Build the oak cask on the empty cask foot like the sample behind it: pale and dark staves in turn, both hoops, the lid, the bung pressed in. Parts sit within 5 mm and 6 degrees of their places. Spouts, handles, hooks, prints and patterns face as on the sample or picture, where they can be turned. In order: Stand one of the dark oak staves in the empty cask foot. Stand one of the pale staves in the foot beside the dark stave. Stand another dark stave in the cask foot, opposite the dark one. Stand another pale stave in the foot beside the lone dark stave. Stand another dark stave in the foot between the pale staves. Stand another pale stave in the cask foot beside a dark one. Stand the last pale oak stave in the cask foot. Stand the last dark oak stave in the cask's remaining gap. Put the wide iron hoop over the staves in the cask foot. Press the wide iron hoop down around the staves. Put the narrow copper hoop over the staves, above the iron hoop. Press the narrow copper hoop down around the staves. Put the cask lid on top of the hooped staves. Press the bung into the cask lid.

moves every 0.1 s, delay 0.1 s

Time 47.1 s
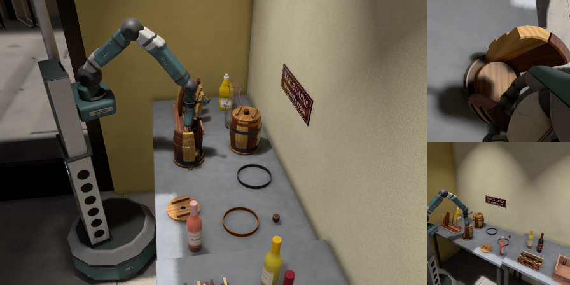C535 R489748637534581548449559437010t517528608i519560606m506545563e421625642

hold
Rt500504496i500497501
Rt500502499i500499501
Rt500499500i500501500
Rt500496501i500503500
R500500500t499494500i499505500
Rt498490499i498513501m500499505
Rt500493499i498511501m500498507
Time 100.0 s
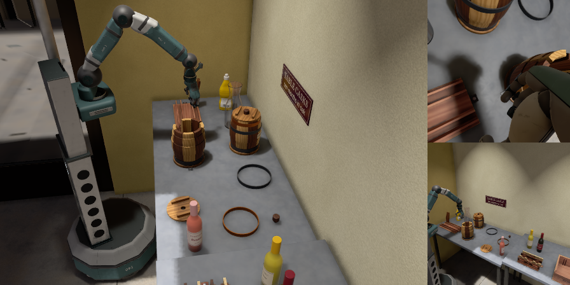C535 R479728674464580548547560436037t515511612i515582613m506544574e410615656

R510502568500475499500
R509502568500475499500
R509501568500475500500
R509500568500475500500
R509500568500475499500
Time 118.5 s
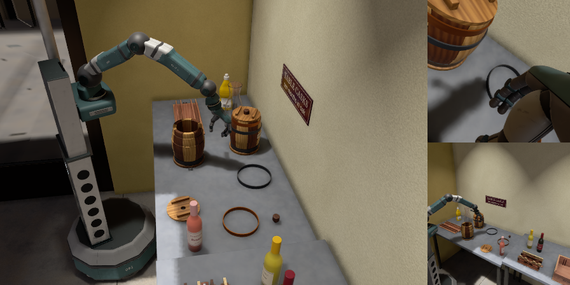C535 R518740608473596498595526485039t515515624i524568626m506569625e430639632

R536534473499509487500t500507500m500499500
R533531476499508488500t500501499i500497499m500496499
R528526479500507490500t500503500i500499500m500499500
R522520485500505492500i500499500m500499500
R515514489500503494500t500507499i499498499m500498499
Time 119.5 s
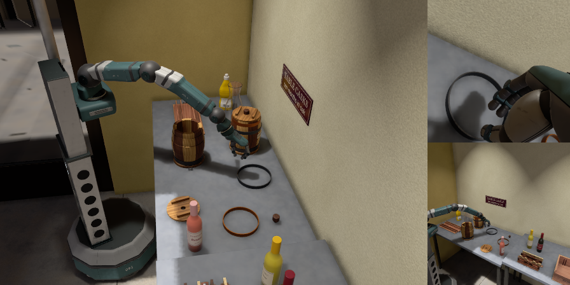C535 R541760593498600501594502467022t515528624i524565625m506565625e439667624

hold
R500505500e500505500
R500513500e500513500
R500521500e500520500
R500524500e500523500
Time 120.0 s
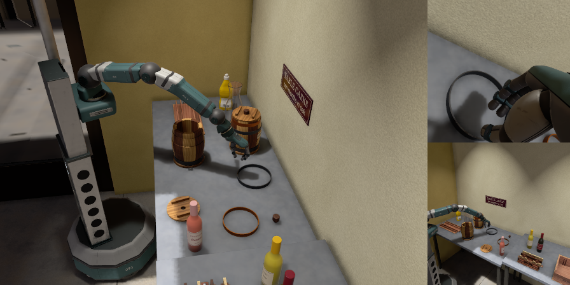C535 R541762593498600501594502467022t515528624i524565625m506565625e439669624

R500523500e500522500
R500518500e500518500
R500509500e499510500
hold
hold
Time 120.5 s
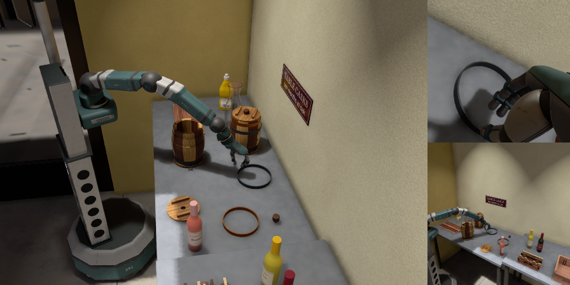C535 R541773593498600501594502467022t515528624i524565625m506565625e439679624

hold
hold
R500508500
R499517500
R499522500
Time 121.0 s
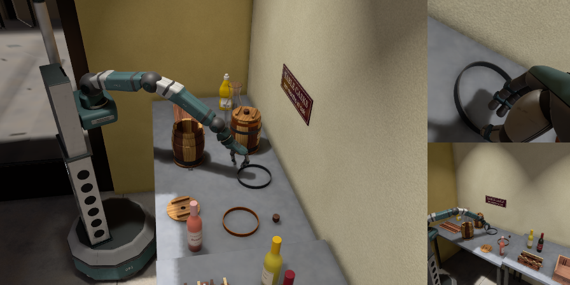C535 R541773593498600501594502467022t515528624i524565625m506565625e440680624

R499522500t500504500i500496500m500496500
R500520500
R500517500t500502500i500499500m500499500
R500511500t500507498i499496499m500497499
Rt500501500i500499500m500499500
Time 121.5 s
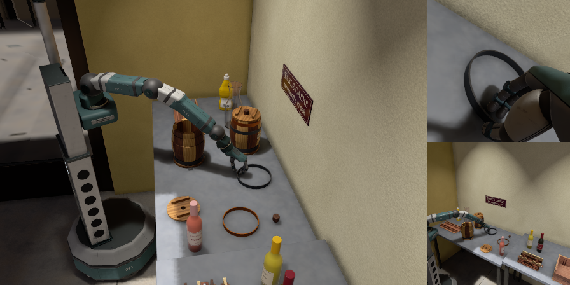C535 R541784593498600501594502467016t516531624i524562625m506562625e441688624

Rt500506498i499496499m500497499
Rt499500501i500497500m500497501
Rt500501501i500496500m500497501
Rm500497501
Rt500503501i500496501m500495500
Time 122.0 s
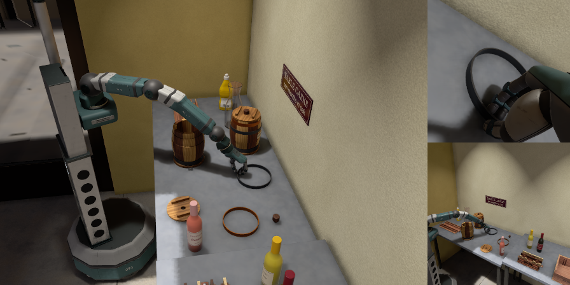C535 R541785593498600501594502467008t515535624i523558625m506559625e441689624

Rt500504500i500496500m500495499
Rt500505500i500495500m500495500
Rt500505500i500496500m500496500
Rt500507497i499496498m500497498
Rt502520492i498491496m499492495
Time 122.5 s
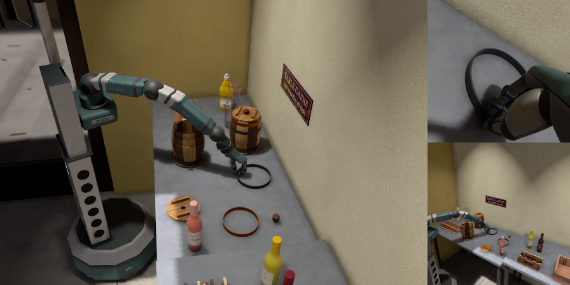C535 R541785593498600501594502467000t515538625i524553626m506553626e441689624

Rt504530484i496486492m499487491
Rt504531484i496485493m499486492
R500498500t504531484i496484493m498486492
R499489501499499499500i498484493
R498478503499499498500
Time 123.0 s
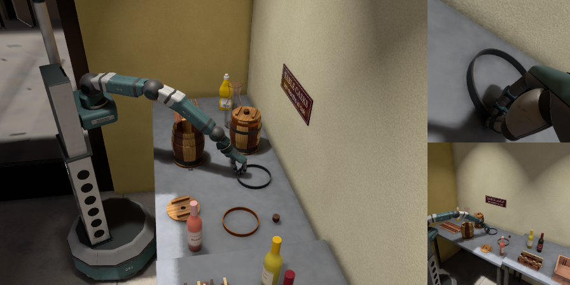C535 R541785593498600501594502467000t514541624i520553625m505553624e441689624

R495466507499499497500i502483492
R492457512499499496500
R490449517499499495500
R489444520499499495500
R490441519499499495500t503528486m497484491
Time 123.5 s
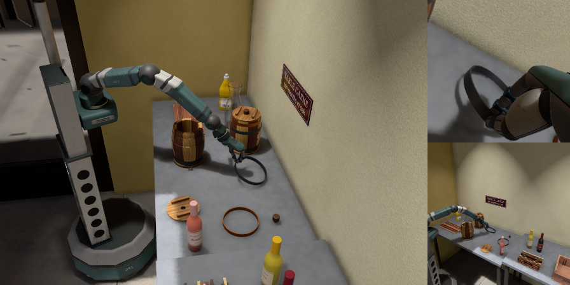C535 R538767597505600499595495469000t515542623i519553625m507553625e437668627

R492440516499499494500
R493439511499500494500
R493439507499500494500
R486441506499501494500m496483489
R477446508499501493500
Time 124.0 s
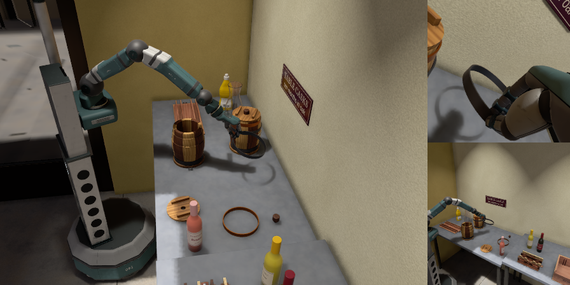C535 R534736604516599497594484470000t516542623i520553625m508553625e425644633

R468456519499499493500
R465467532498497494500
R474479546498493495500
R487487556498490496500
R498493561498488497500
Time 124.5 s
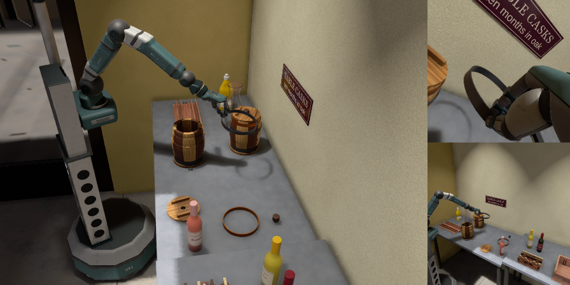C535 R520715617527596496593473474000t516542623i520553625m507553625e406625641

R503496562498488498500t502527486
R504498558499489499500
R504499552499490499500
R503500542499492499500
R501501531499494499500
